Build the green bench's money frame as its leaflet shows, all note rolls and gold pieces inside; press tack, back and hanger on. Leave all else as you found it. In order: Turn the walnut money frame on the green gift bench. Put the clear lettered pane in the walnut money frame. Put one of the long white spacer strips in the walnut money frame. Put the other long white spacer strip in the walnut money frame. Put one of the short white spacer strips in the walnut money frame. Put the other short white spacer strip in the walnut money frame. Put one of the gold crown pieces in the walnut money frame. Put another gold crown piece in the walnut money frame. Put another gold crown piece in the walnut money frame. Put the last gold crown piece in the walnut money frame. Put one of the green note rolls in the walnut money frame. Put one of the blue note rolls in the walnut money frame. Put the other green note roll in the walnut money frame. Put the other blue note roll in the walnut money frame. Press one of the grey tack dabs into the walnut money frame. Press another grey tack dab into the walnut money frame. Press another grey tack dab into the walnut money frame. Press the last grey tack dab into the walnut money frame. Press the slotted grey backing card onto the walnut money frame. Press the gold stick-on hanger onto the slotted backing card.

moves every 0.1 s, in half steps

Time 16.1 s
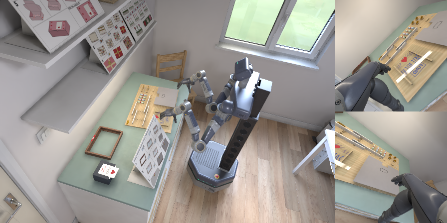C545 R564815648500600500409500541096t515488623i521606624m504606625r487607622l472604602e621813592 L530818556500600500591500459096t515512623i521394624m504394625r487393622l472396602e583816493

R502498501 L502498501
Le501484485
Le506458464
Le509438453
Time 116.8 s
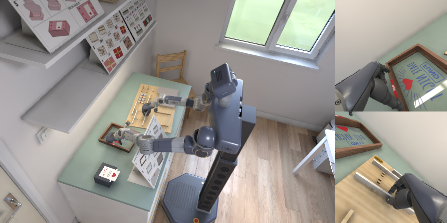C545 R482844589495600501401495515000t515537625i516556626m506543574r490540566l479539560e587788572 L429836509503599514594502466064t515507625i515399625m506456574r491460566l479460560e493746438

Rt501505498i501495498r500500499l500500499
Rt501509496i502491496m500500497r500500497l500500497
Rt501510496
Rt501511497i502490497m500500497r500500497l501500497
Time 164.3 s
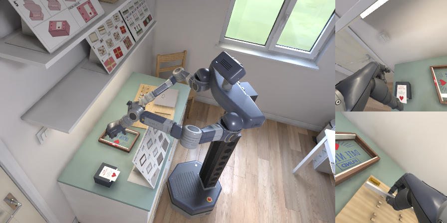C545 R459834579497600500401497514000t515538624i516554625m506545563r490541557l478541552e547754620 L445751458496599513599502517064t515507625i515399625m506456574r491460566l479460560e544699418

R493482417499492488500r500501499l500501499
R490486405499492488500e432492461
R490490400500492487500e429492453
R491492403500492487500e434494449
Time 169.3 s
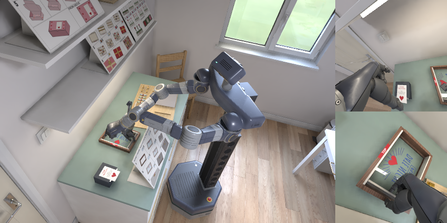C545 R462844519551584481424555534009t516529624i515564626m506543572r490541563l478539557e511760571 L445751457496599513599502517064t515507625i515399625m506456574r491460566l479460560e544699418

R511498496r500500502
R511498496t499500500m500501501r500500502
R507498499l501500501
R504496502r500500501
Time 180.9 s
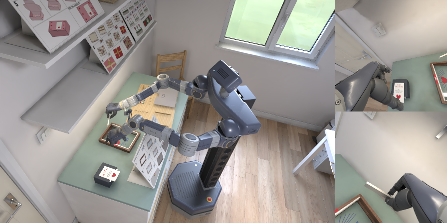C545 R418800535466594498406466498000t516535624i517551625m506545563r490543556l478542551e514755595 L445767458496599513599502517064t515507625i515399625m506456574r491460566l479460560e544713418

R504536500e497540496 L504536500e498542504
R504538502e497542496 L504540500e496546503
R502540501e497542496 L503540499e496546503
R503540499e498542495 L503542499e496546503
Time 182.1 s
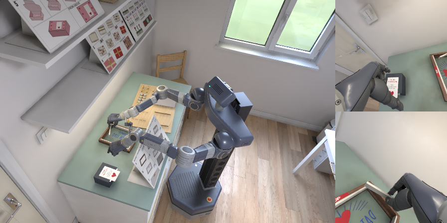C545 R418827535466594499406466498000t516535624i517551625m506545563r490543556l478542551e514782595 L445795458496599513599502517064t515507625i515399625m506456574r491460566l479460560e544741418

R503536499e497540496 L503538499e496546503
R502532501e497538496 L503532499e496544503
R502522501e497530496 L503522499e498534504
R503510499 L504510500e498520504
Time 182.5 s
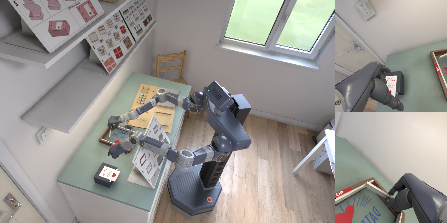C545 R418833535466594499406466498000t516535624i517551625m506545563r490543556l478542551e514790595 L445801458496599513599502517064t515507625i515399625m506456574r491460566l479460560e544749418

hold
hold
hold
hold
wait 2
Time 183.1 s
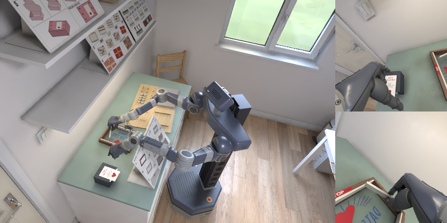C545 R418833535466594499406466498000t516535624i517552626m506545563r490543556l478542551e514790595 L445801458496599513599502517064t515507625i515399625m506456574r491460566l479460560e544749418

hold
R504514500498502499500
R504528500497504501500
R504534502
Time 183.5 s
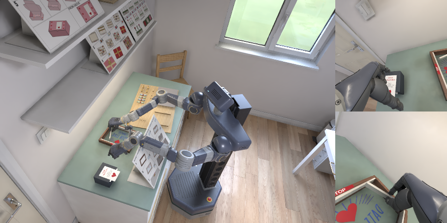C545 R418838535466594498406466500000t516535624i517552626m506545563r490543556l478542551e514793594 L445801458496599513599502517064t515507625i515399625m506456574r491460566l479460560e544750418

R502532501499502502500
R499530502500506504500
R497524501502512510500
R495514502502520514500e494522475
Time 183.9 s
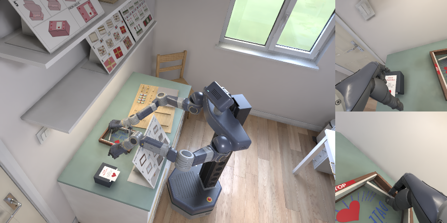C545 R417844535462592501408462506000t516536624i517552626m506545563r490543556l478542551e515798593 L445801458496599513599502517064t515507625i515399625m506456574r491460566l479460560e544750418

R493506501502526519500e491522467
R493504501502528523500
R493504501504528524500
R493502501506526525500
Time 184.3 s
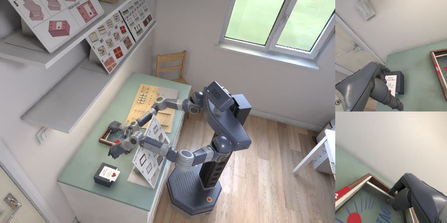C545 R414844536448585512419447523000t516536624i517552626m506545563r490543556l478542551e513804586 L445801458496599513599502517064t515507625i515399625m506456574r491460566l479460560e544749418

R496502500506522525500
R497504501506516520500
R498502499505510513500t501509498i500498499
R500500500503504508500t500503499i500499500
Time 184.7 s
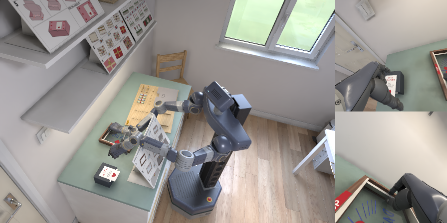C545 R413845536439576521429436529000t515536624i516552626m506545563r490543556l478542551e512808579 L445801458496599513599502517064t515507625i515399625m506456574r491460566l479460560e544749418

R502498501501502503500t500499500i500501500
R499496502t500497500i499502501
R499494502t500496500i499503501
R500492500t500496500i499504501
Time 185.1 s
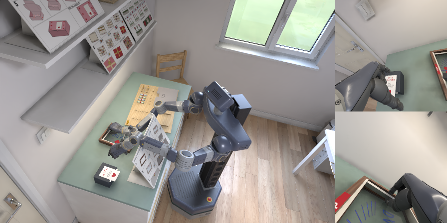C545 R413844537439576521430435529002t515533624i516554626m506545563r490543556l478542551e512808578 L445801458496599513599502517064t515507625i515399625m506456574r491460566l479460560e544749418

R499490502t500495500i499509500m500499503r500499502l500499502
R496494503t500494500i498517500m500499507r500499503l500499503
R494498504t500499500i499512498m500498505r500497505l501497504
R492500503t500499500i499510498m500500506r500499506l501499505
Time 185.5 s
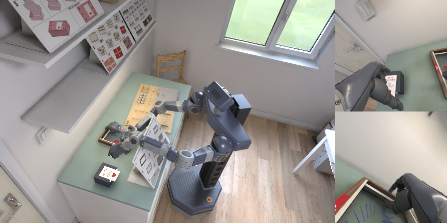C545 R411843537439576521430435529012t515528624i515567625m506543569r490540560l478539554e512807578 L445801458496599513599502517064t515507625i515399625m506456574r491460566l479460560e544749418

R494502504t500501500i500499499m500500505l501499503
R494500504t500501500i500497501r500499503l500500502
R494500504t500501500r500500502l500500502e494492493
R495498502m500500501r500500502
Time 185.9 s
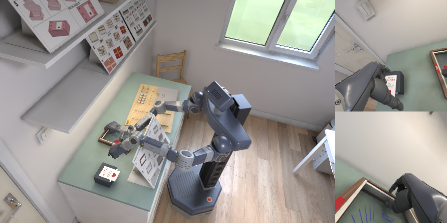C545 R409844538439576521430435529009t515530624i515565626m507543573r490540564l478539558e511806577 L445801458496599513599502517064t515507625i515399625m506456574r491460566l479460560e544749418

R495496502m500500501r500500502
Rr500500502l501500502
R503496499r500500501
R511494496
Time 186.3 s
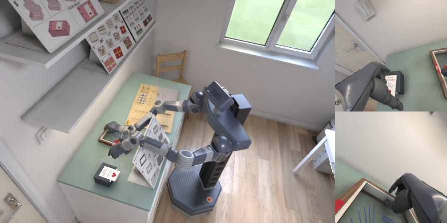C545 R409843538439576521430435529009t515530624i515564626m507543574r490540566l479539560e511806577 L445801458496599513599502517064t515507625i515399625m506456574r491460566l479460560e544749418

R515488496
R512478497
R507468499
R504466500
